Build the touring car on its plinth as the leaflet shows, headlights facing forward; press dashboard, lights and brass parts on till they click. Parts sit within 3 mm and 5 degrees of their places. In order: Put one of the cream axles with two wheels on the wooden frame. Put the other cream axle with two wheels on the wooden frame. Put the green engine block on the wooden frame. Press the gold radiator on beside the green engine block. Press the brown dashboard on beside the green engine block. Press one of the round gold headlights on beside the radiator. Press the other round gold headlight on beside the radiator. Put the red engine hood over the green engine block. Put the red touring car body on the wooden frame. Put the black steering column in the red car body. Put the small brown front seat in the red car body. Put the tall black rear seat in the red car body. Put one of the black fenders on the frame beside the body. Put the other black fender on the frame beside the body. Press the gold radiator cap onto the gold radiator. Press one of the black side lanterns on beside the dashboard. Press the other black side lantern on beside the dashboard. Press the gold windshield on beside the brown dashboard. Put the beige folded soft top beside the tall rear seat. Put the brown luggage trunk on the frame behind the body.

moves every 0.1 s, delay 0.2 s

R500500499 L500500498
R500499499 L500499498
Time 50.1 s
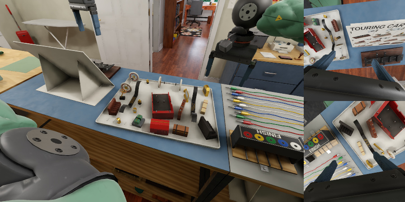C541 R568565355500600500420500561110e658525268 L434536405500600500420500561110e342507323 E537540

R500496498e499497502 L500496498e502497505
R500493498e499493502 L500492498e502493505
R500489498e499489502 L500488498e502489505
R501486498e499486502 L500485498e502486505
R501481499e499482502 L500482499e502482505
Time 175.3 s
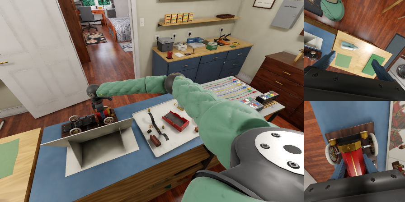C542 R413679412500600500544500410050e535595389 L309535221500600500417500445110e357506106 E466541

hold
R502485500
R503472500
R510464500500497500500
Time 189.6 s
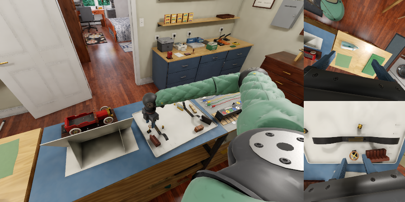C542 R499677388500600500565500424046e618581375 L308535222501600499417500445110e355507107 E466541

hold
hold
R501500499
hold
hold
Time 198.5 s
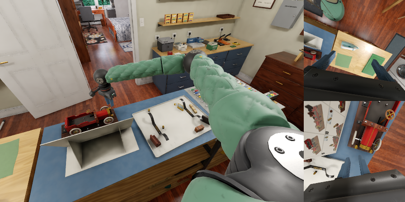C542 R436651409502600502414500550025e559568395 L309535221500600500417500445110e357507106 E466541

R564490475499473500500
R559491469499474500500
R559492464499473499500
R555491460499473499500e548491483
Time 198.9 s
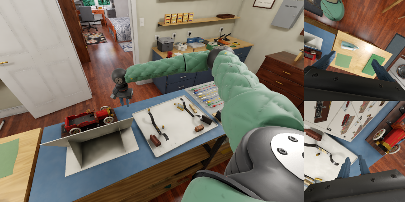C542 R462646401501600502401500514025e586563392 L309534221500600500417500445110e357507106 E466541

R552492457499475500500
R549495454499476500500
R547500455499476500500
R542505458499478500500
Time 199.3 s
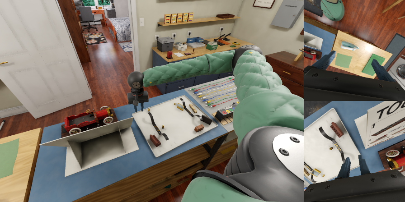C542 R485643385500600502403500476025e608560383 L309534221500600500417500445110e356507107 E466541

R534511465499483500500e524502484
R521521477499489499500e510503494
R511533488499494499500
R504547496
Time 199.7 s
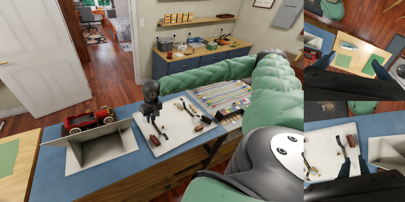C542 R501645368499600501415500448025e624561374 L308534222500600500417500445110e355507108 E466541

R502554500
R502555500e485520507
R502547499e486516507
R502534499e487512506
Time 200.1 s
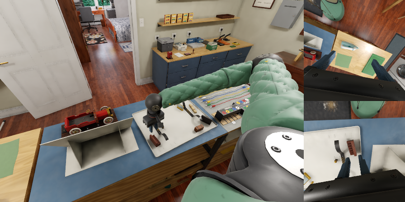C542 R504663365500600500418500443025e623566375 L308535222501600499417500445110e355507108 E466541

R502522499
R501510499
hold
R501500500
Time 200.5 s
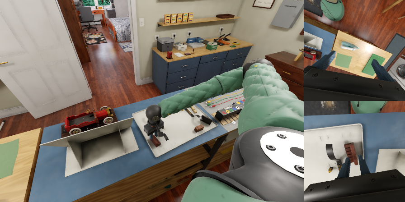C542 R504679365500600500418500443025e619572377 L308535222500600500417500445110e355507107 E466541

hold
hold
hold
R502504500
R502510500500499501500
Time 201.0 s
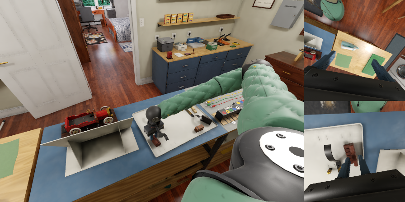C542 R504680365500600500418500443025e618572377 L308535222500600500417500445110e355507107 E466541

R502515500
R501516500
R501513499
R501507500
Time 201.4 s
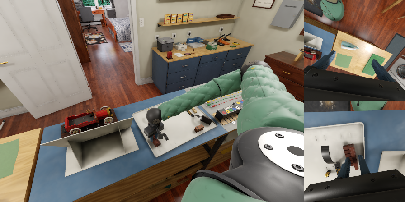C542 R505685365500600500418500443025e618574377 L308535222500600500417500445110e355507107 E466541

R502502500
hold
R502499499500500500475
hold
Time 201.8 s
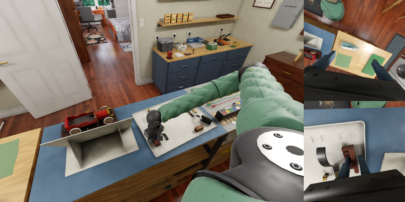C542 R505688365499600500418500443025e617576377 L308535222500600500417500445110e355507107 E466541

hold
hold
hold
hold
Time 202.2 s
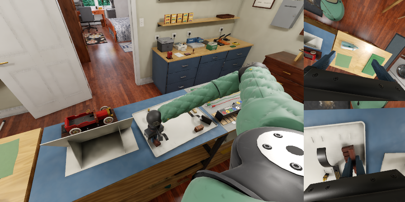C542 R505688365500600500418500443010e616576377 L308535222500600500417500445110e355507107 E466541

R501499500
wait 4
R501500500
hold
hold
R501488499
R501474499
R501456500
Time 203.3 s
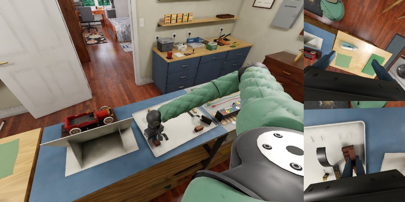C542 R505688365500600500418500443010e616576377 L308535222500600500417500445110e355507107 E466541

R501442499e511477497
R501434500e513474496
R501435500e511476496
R501444501
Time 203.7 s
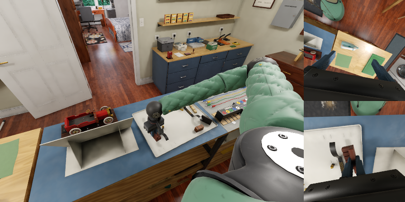C542 R504669365499600500418500443010e621569375 L308535222500600500417500445110e355507107 E466541

R497455503
R485466513500501500500
R471475525
R459484535500502500500e457496525
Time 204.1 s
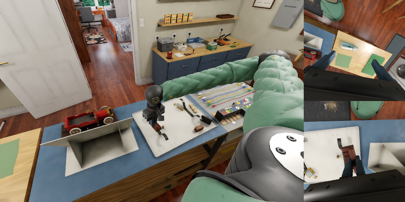C542 R503647367499600500418500443010e626561374 L308535222500600500417500445110e355507108 E466541

R452489540500502500500e450497527
R446490541500502500500e444496528
R446492538501502500500 Le497500504
R446496534501502501500
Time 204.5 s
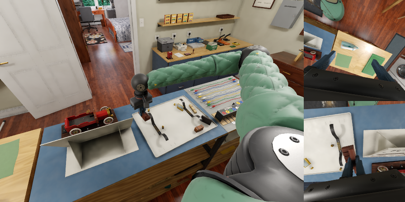C542 R485641381500600499416500445010e611559382 L308535222500600499417500445110e355507107 E466541

R444501531501502501500
R441508527501503501500
R438508523
R437509517501502500500
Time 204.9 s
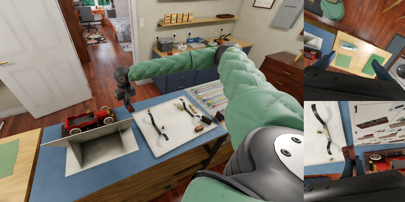C542 R461641396500600500415500448010e588559391 L309535221500600499417500445110e356506107 E466541

R434509513500502500500
R434508507500503501500
R435507501501503501500e428508500
R434507496
